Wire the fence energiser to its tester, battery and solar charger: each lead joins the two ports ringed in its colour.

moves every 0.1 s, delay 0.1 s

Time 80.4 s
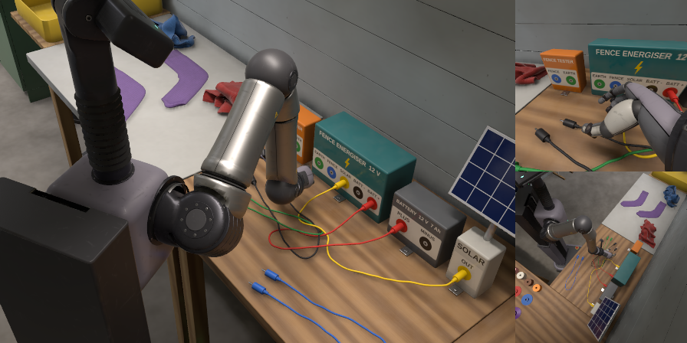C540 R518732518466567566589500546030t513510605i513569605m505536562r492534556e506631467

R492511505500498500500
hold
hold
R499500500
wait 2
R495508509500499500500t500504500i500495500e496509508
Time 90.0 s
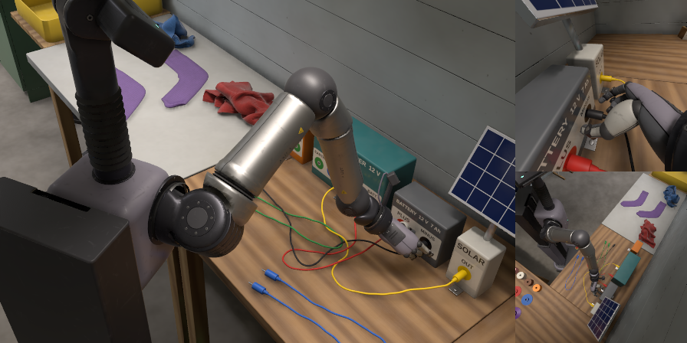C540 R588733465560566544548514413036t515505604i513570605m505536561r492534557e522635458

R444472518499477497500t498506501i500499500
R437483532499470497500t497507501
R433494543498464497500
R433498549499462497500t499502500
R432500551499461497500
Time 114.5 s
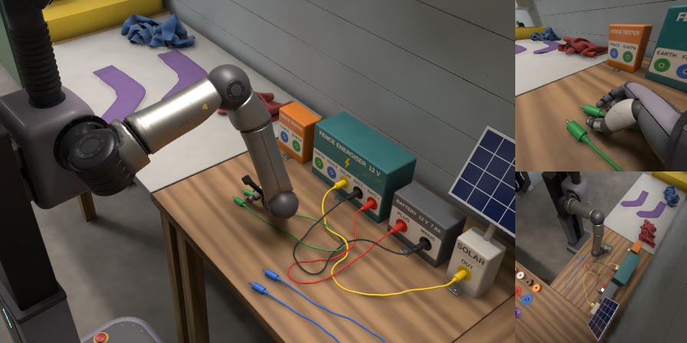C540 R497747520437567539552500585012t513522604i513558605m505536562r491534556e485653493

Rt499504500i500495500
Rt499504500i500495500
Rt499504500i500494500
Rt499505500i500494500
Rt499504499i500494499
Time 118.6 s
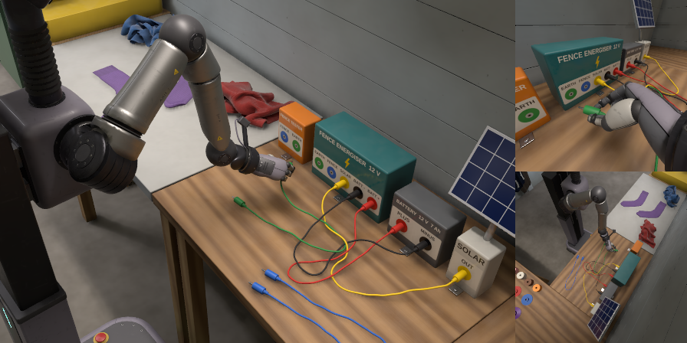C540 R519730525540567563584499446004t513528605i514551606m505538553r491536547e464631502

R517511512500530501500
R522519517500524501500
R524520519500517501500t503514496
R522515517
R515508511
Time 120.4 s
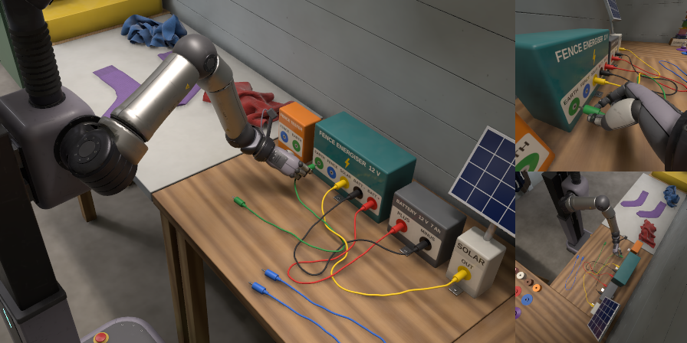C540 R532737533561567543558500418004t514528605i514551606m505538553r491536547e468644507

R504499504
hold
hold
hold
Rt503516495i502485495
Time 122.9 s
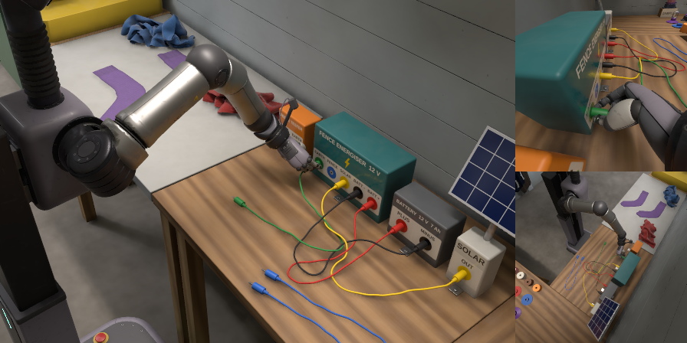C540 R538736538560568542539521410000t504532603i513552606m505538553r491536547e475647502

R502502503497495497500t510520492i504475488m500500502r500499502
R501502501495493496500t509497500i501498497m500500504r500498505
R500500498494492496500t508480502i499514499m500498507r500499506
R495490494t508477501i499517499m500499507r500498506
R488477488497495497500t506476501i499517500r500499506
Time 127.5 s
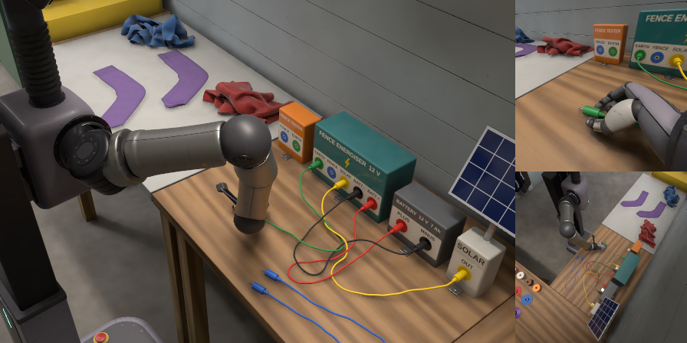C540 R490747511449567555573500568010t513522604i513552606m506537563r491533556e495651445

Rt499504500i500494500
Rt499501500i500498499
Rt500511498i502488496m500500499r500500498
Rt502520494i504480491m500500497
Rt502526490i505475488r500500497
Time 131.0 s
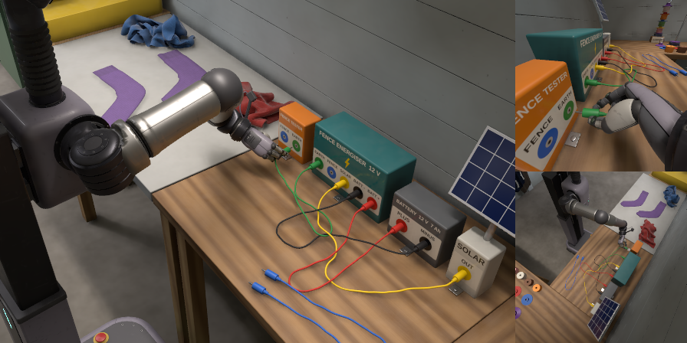C540 R517736550567567534545500411005t511525604i514548606m506537553r491536546e481660502

hold
hold
hold
hold
R502499503500503500500
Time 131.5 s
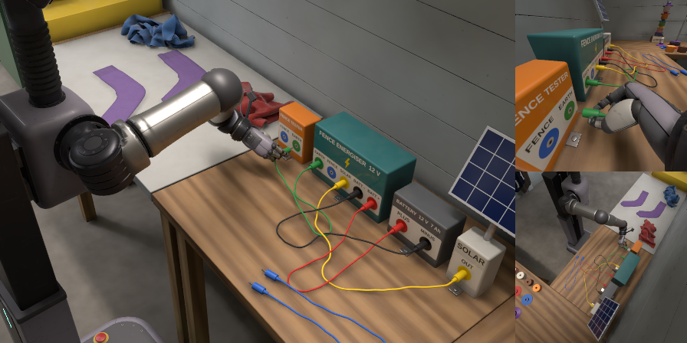C540 R517736550567566534545500411006t511525604i513548606m506537553r491536546e481660502

R504499506500506500500
R506499508
R506499507
R505499505
R503499504
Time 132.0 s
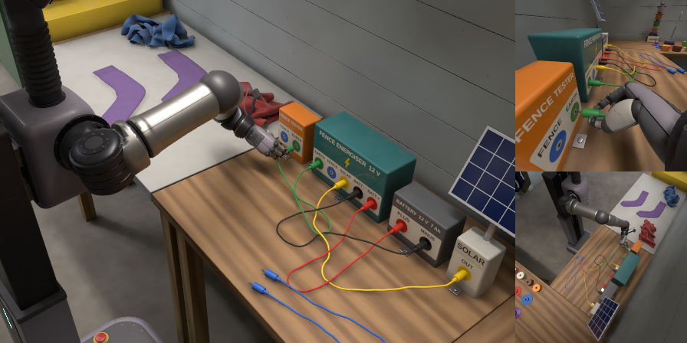C540 R519736552568567530541500409006t511525604i513548606m506537553r491536546e480662503

R502499502
hold
Rt503515496i503484494m500501500
Rt504517495i504482493
Rt504519494i504479491
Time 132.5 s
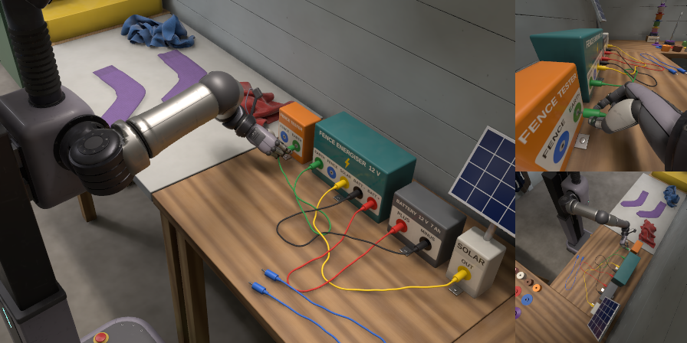C540 R520736552568567530540500409005t510525604i513548606m506538553r491536546e479663504

R500499501t505522492i505477489
Rt505524491i505475488
Rt505525490i505474487
hold
hold
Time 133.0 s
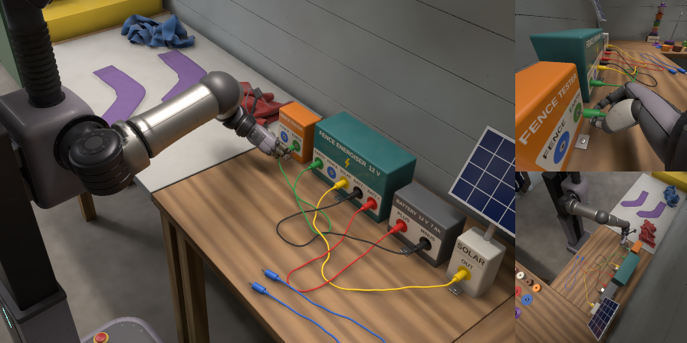C540 R520736552568567530540500409005t509526604i514548606m506538553r491536546e479663504

R501499503500497500500t507532485i507467480
R503499504501495500500t507533484i507465479
R505499506503494501500t508534483i508465478
R508499509507496503500i508464478
R513499516513505507500
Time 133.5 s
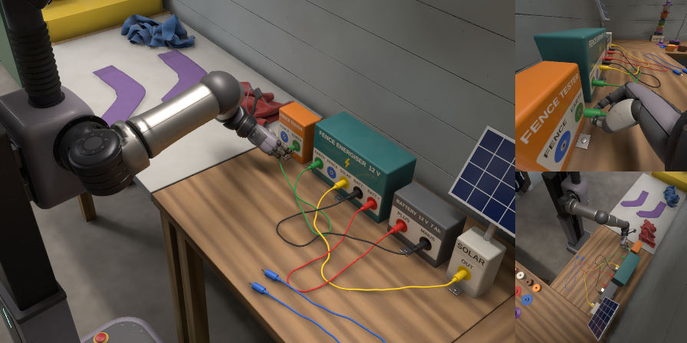C540 R520736553567567533543501410003t508528604i513548606m506538553r491536546e480662503

R516499520518513510500
R514499518516513509500
Rt513530485i509461476
hold
hold
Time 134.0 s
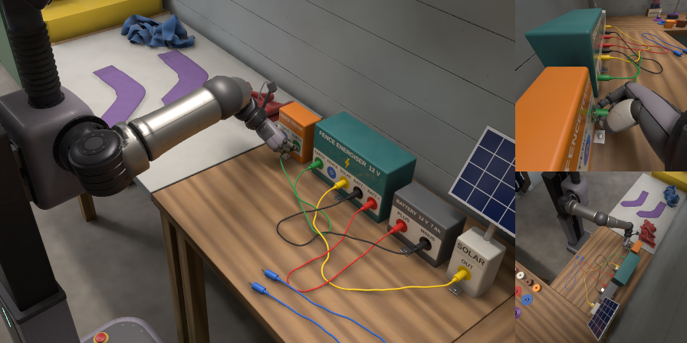C540 R525736557564567537532521408000t503532602i513550607m506538553r491536546e481664502

hold
hold
R502501501495497497500t513525489i507463480r500500501
R501502497491495494500t512512497i504479491m500500502r500499504
R499502495490493492500t510496502i500499497m500499505r500498507
R496502494493492492500t511491503i500507499m500499506r500500506
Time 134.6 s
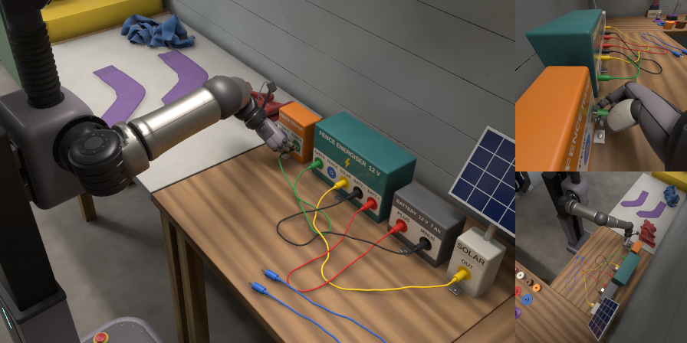C540 R525736557565567536533518407000t502531602i513549607m506538553r491536548e481664502

R491502491496490491500t510492502i499511500r500499505
R486503488498488489500t510492501i499510500
R483502487499485487500t507495500i499504500m500500502
R482502487500484487500t501499500i500499500
R485501489500486489500t498501500i500498500m499500502
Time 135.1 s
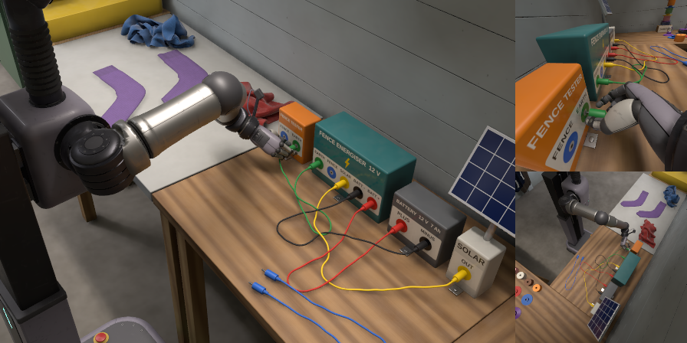C540 R522737554568561541548506412015t515521604i513558605m506537560r491534555e481662502

R489501492500490492500t497502500
R493500495500494495500
Rm500500501
hold
hold
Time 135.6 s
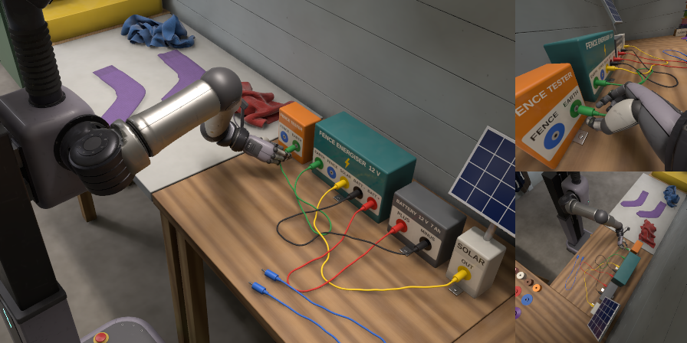C540 R518737551568553551559501420012t513522604i513557605m505537562r491534555e481659501

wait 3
R498500499t500505500i500495500
R496500498
Ri500495500
Rt500504500i501495500
R499499500t500504500i501495500
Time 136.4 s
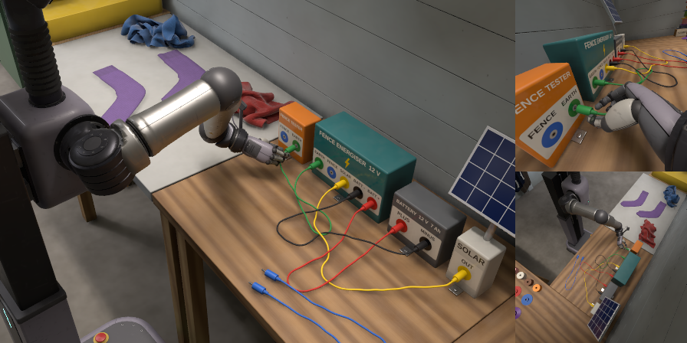C540 R517737551568553551560501420006t513526605i513553605m505537562r491534555e481659501

R500499501500501500500t500504500i501495500
R502499503501503500500t499505500i500495500
R503499506502505501500t500505500i499500500
R504499508503508502500t500501499i500497499
R506499510504510503500t502509496i502487495m500500499r500500499
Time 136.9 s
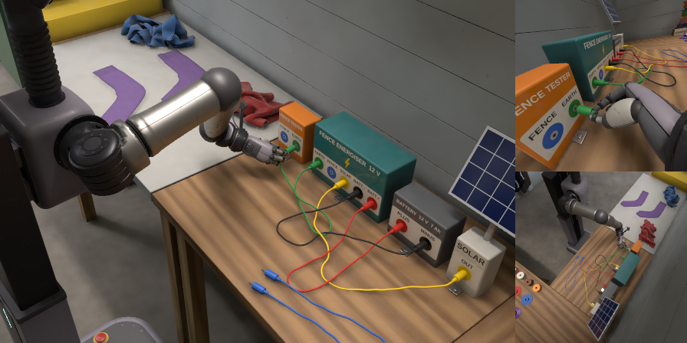C540 R517737551569553549558501418000t512532605i513548606m505537562r491534555e480660502

R508499512505512503500t503517493i504477490m500500497r500500497
R509499513506512503500t505523490i506473486
R511499515505509502500t505522490m500500497
R513500516504506501500m500500497r500500498
Rt505521490r500500498
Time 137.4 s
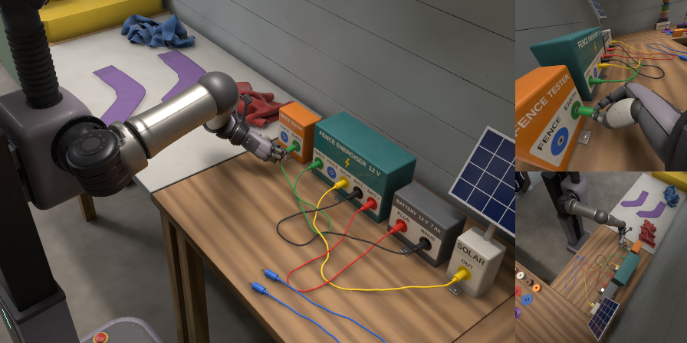C540 R518736552573554542545508411000t510535603i513548606m505537559r491534552e479663503

R513501513m500500497r500500498
hold
Rm500500498r500501498
Rm500500498
hold
Rm500500498r500501498
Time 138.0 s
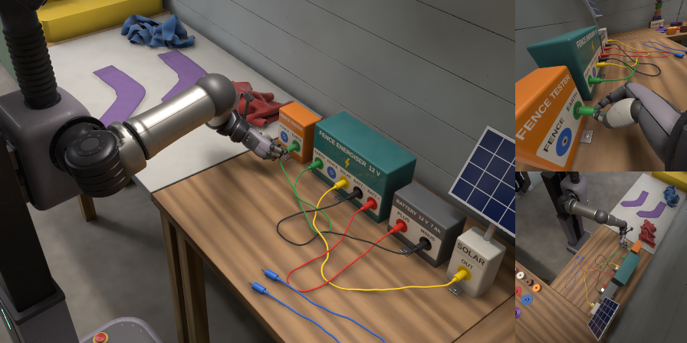C540 R518736553574554540541510409000t510537603i513550606m505537555r491535549e479664504

R514502512
R516502511
R517502511
R518503511
hold
hold
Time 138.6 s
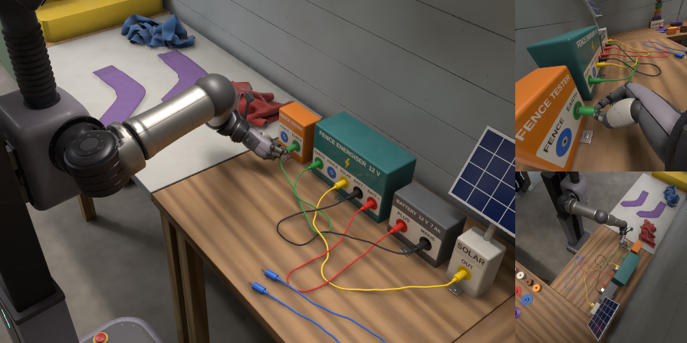C540 R518736553574554540541510409000t509537603i513550606m505537553r491536547e479665504

hold
R518502512
hold
R519502511
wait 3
R509502503499493497500t506516492i505474488
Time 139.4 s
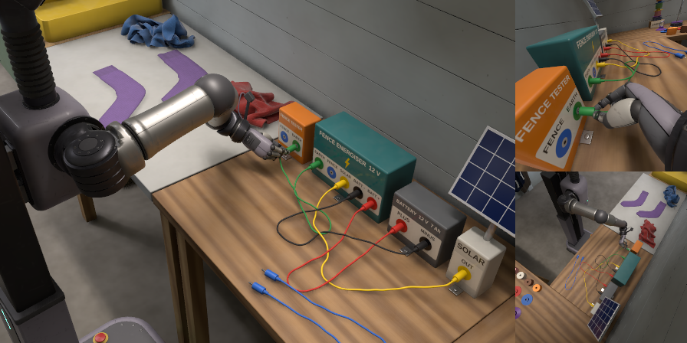C540 R518736553574554540541510409000t509537603i513550606m505537553r491535547e479665504

R502501496496488496500t505505497i503486494m500500502r500499503
R500501495497487495500t504491501i500501498m500499506r500500506
R499500496498490494500t503487502i500508500m500499505r500499506
R499500497501493493500t502487502i499509500r500500505
R498500497502494491500t502489502i499509501m500500502r500499503
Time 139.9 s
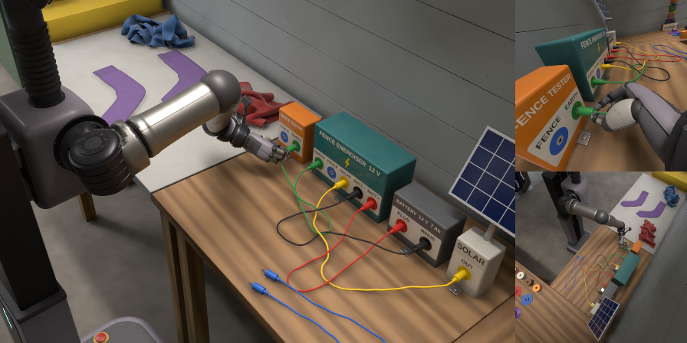C540 R518737552572553545550506414000t511532603i514549604m505537557r491535551e480661503

R497501497503494490500t500496500i499503500m500500502
R496501498504495489500t500501500i499500500m500500502
R497502498503496490500i500498500m500500502
R497502499503497493500m500500502
hold
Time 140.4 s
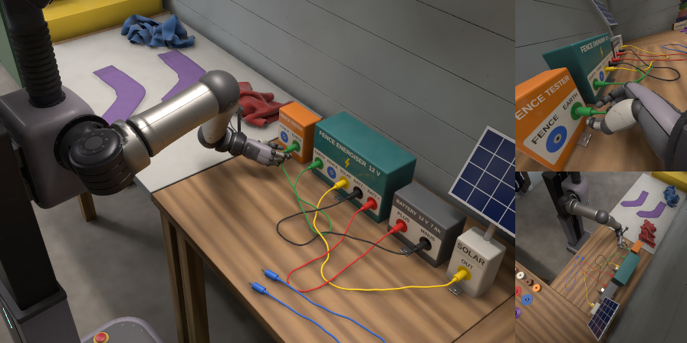C540 R518737551574541553558501418013t513522605i512557605m505536560r491534555e479663504

R499500500501499498500
hold
R499499500
Rm500501501
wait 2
Rt500506500i500495500
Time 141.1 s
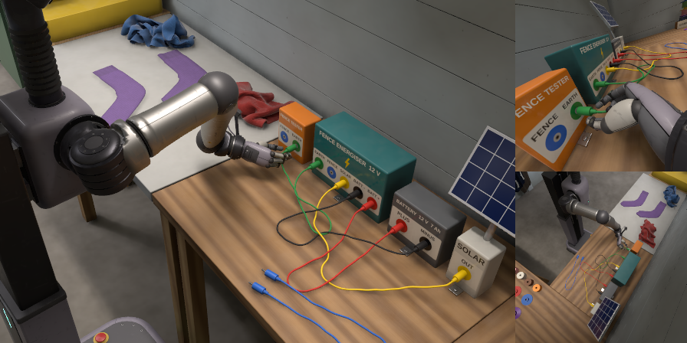C540 R517737551575537555559500419012t513522605i513556605m505537562r491534555e479664504

hold
Rt500506500i501495500
Rt500506500i501494500
Rt500505500
Rt499506500i500494500
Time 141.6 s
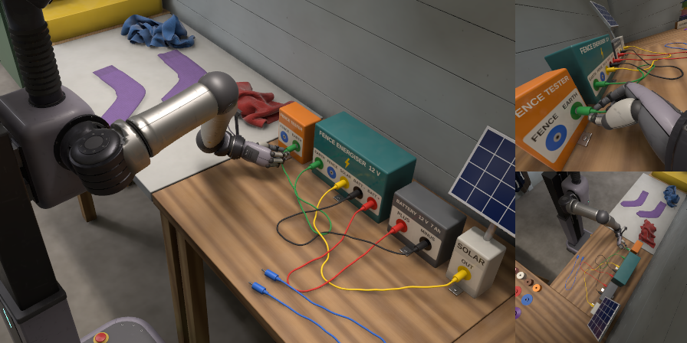C540 R517737551575537555559500419000t513530605i514549606m505537563r491534555e479664504

Rt500504499i500498499
Rt501513495i502487495m500500499r500500499
Rt503524490i505476490m500500497r500500497
Rt504530485i506470484
Rm500500497
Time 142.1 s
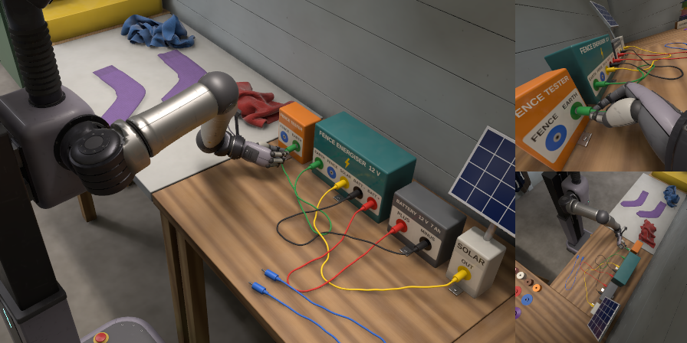C540 R517737551575538555559500419000t513533605i513547606m505537561r491534553e479664504

Rm500500497r500500498
Rr500500498
Rm500500497r500500498
R501499502500501500500
R503499505501505500500m500500498r500501498
R505499509501509501500m500500498
R507499512502512501500
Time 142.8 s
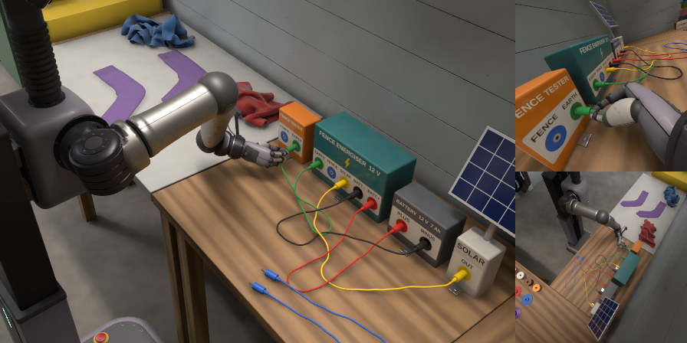C540 R517737551575538554558500419000t512533605i514546606m505537556r491534550e479664505

R509499514503513501500m500500498r500501498
R511498516503514501500
R513499517503512501500
R515499518
R513501516
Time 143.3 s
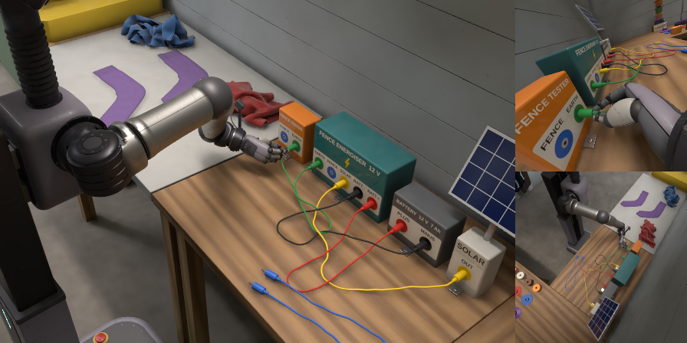C540 R519736553583537541543504410000t506535604i514547606m505537553r491536547e476669507

hold
hold
hold
R514502513
hold
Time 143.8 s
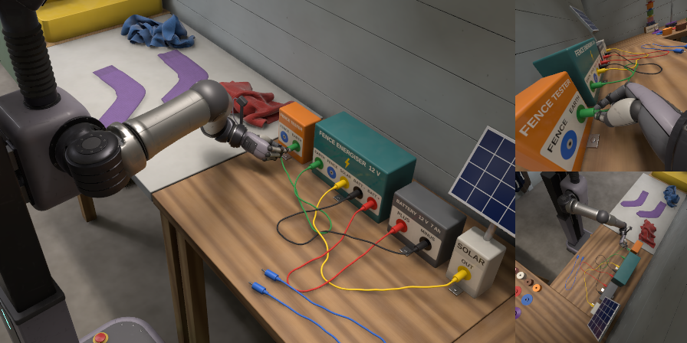C540 R519736554585538537539504408000t505538603i513549607m505537553r491536547e475671508

hold
R511503509500495499500t510519490i506472486
R509503504499492499500t508501498i502490495m500499502r500499503
R506503499499489499500t507480502i500511499m500499506r500498507
R502502495499489499500t506473502i499519499m500499505r500499506
R496493491499491499500t505472502i499521500m500500504r500500505
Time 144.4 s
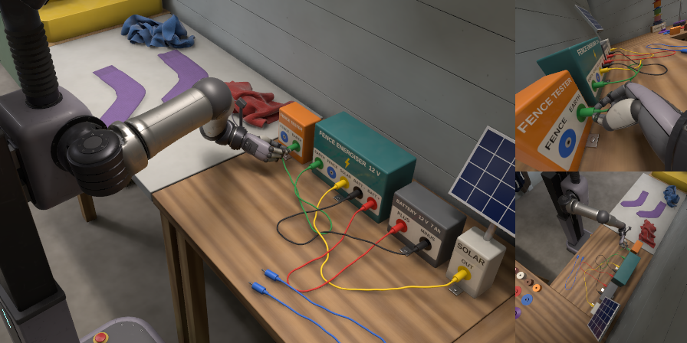C540 R519736554583538541543503410000t508534602i513551605m505536556r491534550e476669508

R487481483499493499500t502484500i500514499m500500503r500500503
R481467472499490499500t500495500i500504500m500501506
R481463461497485499500i500499500m500501504
R489471450495477499500t500502500m500500501
R496482443494470500500
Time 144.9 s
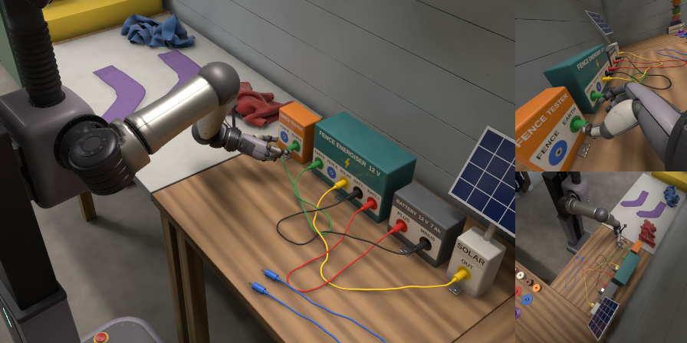C540 R515729548577537552556501417033t513509605i512570605m505537563r492534556e480657502

R501492438493466500500t500501500
R502497437492464500500
R502499437492463500500
R502500438492462501500
R502500438492462501500
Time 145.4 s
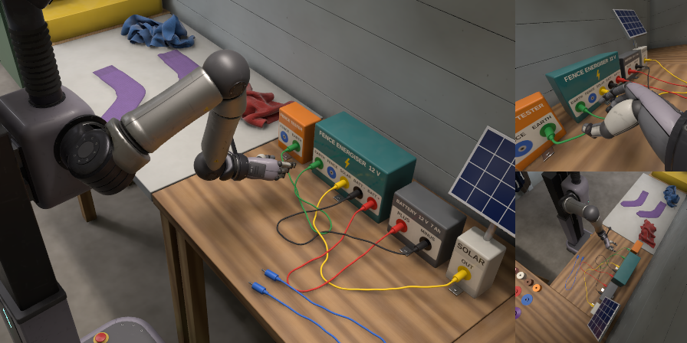C540 R515725523545543578588493453030t513510605i512569605m506536563r492534556e485641484

R502500438492462501500e502483461
R502500439491462500500e501488468
R503499440491462500500e502494474
R504499440491461499500e505500478
R504499439491461500500e508507482
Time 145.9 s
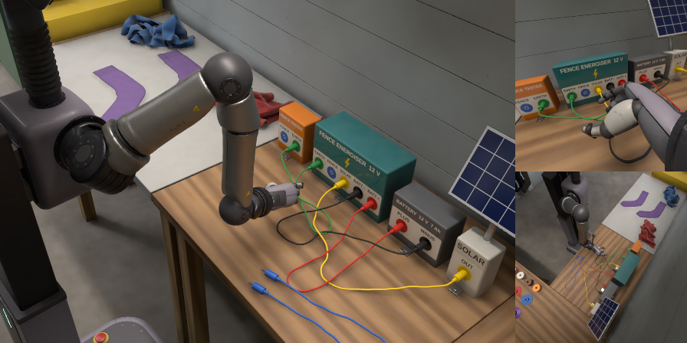C540 R516725500503552586599490503030t513510605i512569605m506536563r492534556e486634469

R503500439491461500500
R503500440491461500500
R502500441491461500500
R502499442491461500500
R502499442491462500500
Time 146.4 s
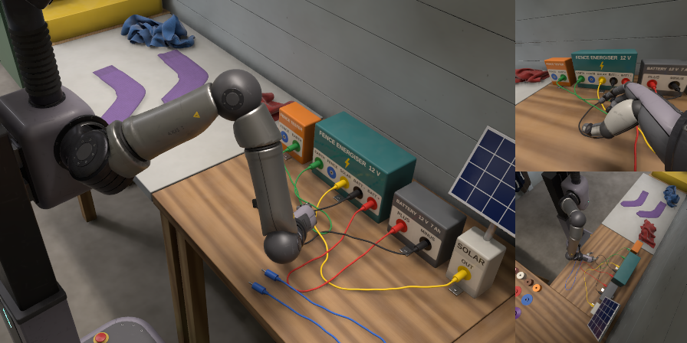C540 R517725476462561570585492553030t513510605i512569605m506536563r492534556e490639463

R503502442491463500500
R503513443492467500500
R502525447494473500500
R501531458496483500500
R500529470498491500500
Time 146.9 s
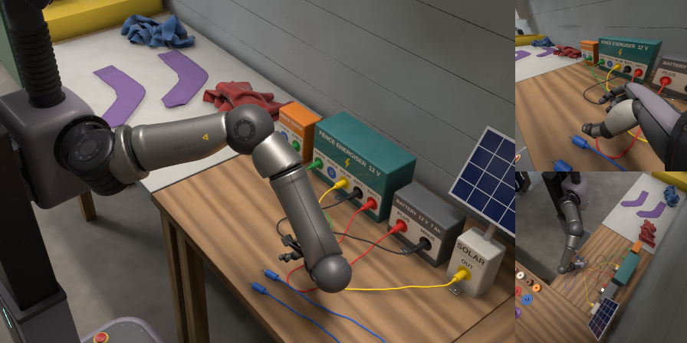C540 R518730454437566540553499585030t513510605i512569605m506536563r492534556e496652455

R500520483
R499510492
hold
hold
hold
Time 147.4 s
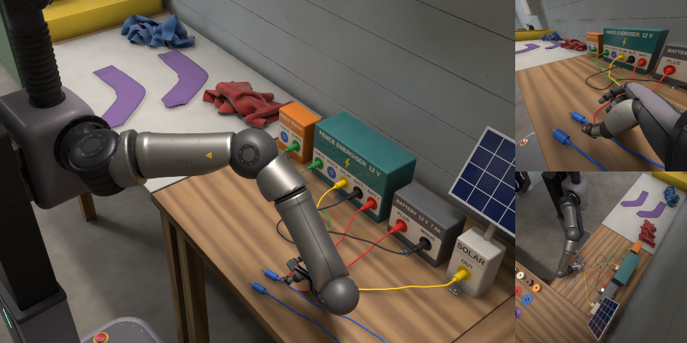C540 R518736447435567536549500587030t513510605i512569605m506536563r492534556e498661450

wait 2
Re499497492
Re496490481
Re493486470
Re490484464
Re488486462
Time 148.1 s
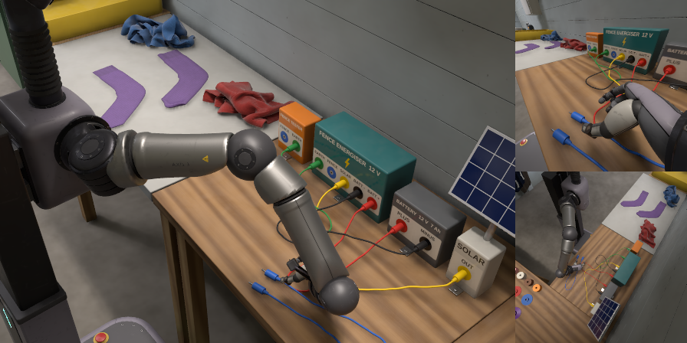C540 R518736447435567537549500587030t513510605i512569605m506536563r492534556e497659446

Re486489460
Re488494466
hold
hold
hold
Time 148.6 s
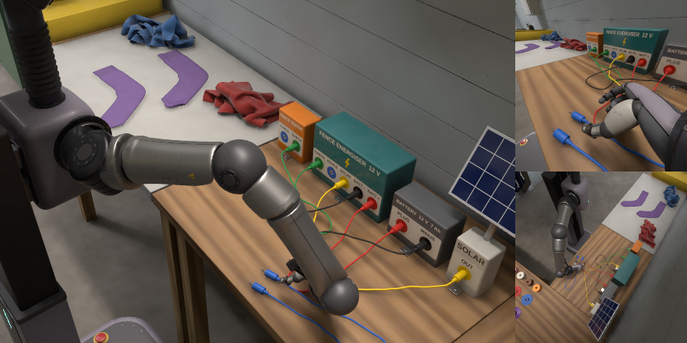C540 R518736447435567536549500587030t513510605i512569605m506536563r492534556e492655432

hold
hold
R491508505500505500500t500502500i500497500
R483517509500509500500t500505500i500495500
R476524513500510500500i500495500
R476525514500509500500t500504500i500495500
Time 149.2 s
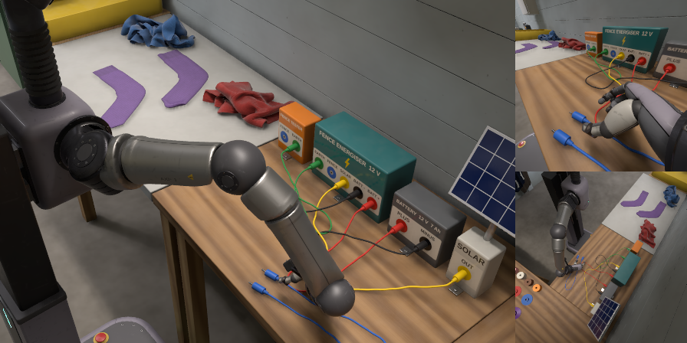C540 R517737448436567538551500586029t513511605i512568605m506536563r492534556e492654431

R481523512t500504500i500496500e498505493
R487518508t500504500i500496500
R493511505t500504500i500496500
Rt500504500i500496500
Rt500505500i500496500
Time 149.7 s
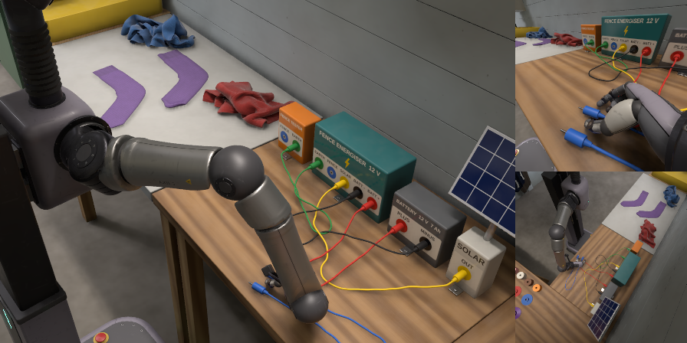C540 R510747452440567544559500581018t513518605i512560605m506536563r492534556e491655429

Ri500496500
Rt499505500i500496500
Rt499505500i500496500
Rt499505500i500495500
Rt499505500i500495500
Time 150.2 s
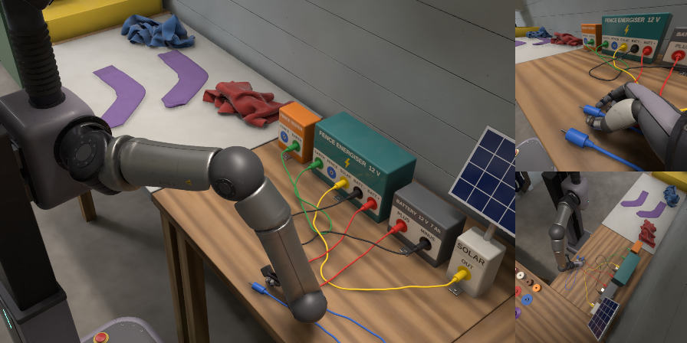C540 R510747453440567544559500581009t514524605i513555605m506536563r492534556e491656429

Rt499506500i501495500
R499501500t499502499i500498499
Rt500512496i502489496m500500499r500500499
Rt501521492i503480492m500500497r500500497
Rt501526489i504475489
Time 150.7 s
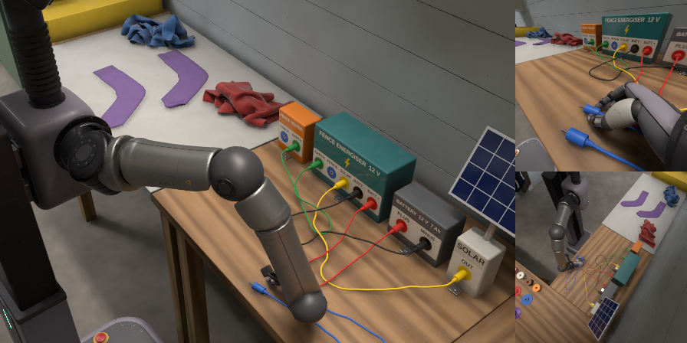C540 R510747453440567544559500581004t514527605i513552605m506536562r492534555e491656429

Rm500500497r500500498
R500499500500501500500m500500497r500500498
R500491503500504500500r500500498
R501481507500508500500m500500497r500500498
R503466513500516500500t501518493i502482493r500500498
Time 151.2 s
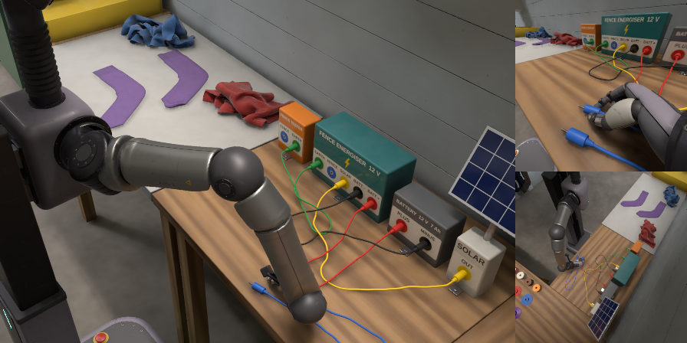C540 R510747453440567544560500580002t513529604i515551605m506536558r492534551e491655429

R504456519500523500500t501512496i500488496m500500497r500500498
R506458527500529500500r500501498e481451508
R508468533500533500500i500487496m500500498r500501498
R509481538500535500500m500501499
R510490542500535500500e487477503
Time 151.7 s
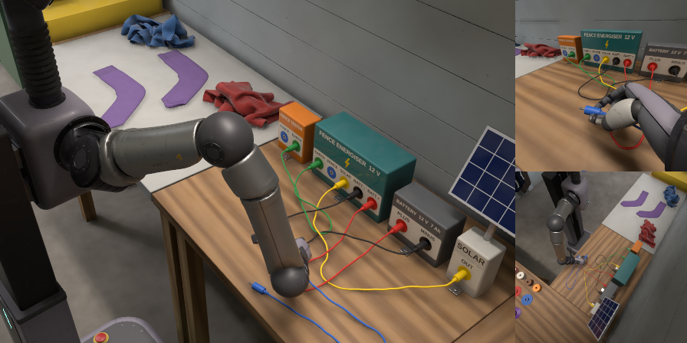C540 R513733461456567560580500559003t511529604i513552606m506536554r492535548e486639432

R510495544500535500500m500501499r500501499e493484507
R510497545500535500500e496489508
R510498545500536501500e500494510
R509499545500536501500t503514495i503484494e504497517
R509499545500536501500t502513496i502486495e509499530
